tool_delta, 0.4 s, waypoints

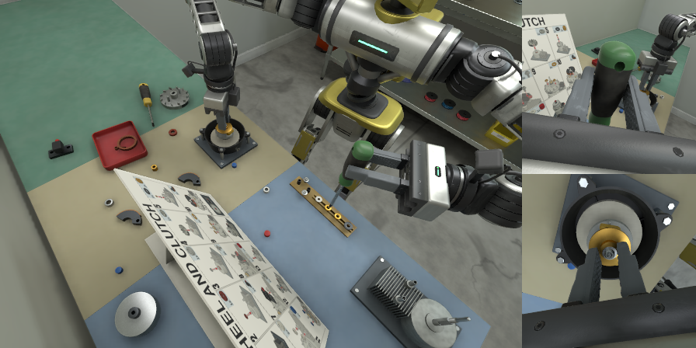R -79 503 506, 0 100 -1, 21 1 98, 19. L 165 313 236, -94 6 33, 33 0 94, 31. Base. Camera 594, 4 83 56, 100 -5 0

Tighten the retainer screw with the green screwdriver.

R500500499500499403500 L500500500500500500469 B500500500
